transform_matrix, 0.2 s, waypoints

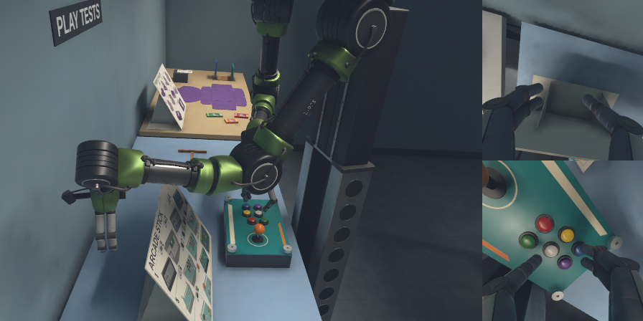R 139 -41 108, 10 -14 -99, 60 -78 17, 58, tips 0 -40 145, 12 34 147, -12 35 147. L 612 221 252, 0 -1 -100, -8 -100 1, 59, tips 0 39 145, 12 -38 146, -12 -37 146. Base. Camera 577 943 820, -31 -83 -46, -95 31 8
right matrix: 0.792 0.602 0.103 0.139 0.611 -0.780 -0.136 -0.041 -0.002 0.170 -0.985 0.108; gripper: 0.058; thumb: 0.000 -0.040 0.145; index: 0.012 0.034 0.147; middle: -0.012 0.035 0.147
left matrix: 0.996 -0.084 -0.001 0.612 -0.084 -0.996 -0.006 0.221 0.000 0.006 -1.000 0.252; gripper: 0.059; thumb: 0.000 0.039 0.145; index: 0.012 -0.038 0.146; middle: -0.012 -0.037 0.146
base: 0.000 0.000 0.000

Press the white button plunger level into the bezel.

right matrix: 0.792 0.601 0.103 0.137 0.610 -0.780 -0.138 -0.048 -0.003 0.172 -0.985 0.157; gripper: 0.059; thumb: 0.000 -0.039 0.146; index: 0.012 0.037 0.147; middle: -0.012 0.037 0.147
left matrix: 0.996 -0.084 -0.001 0.612 -0.084 -0.996 -0.006 0.220 0.000 0.006 -1.000 0.253; gripper: 0.060; middle: -0.012 -0.038 0.146
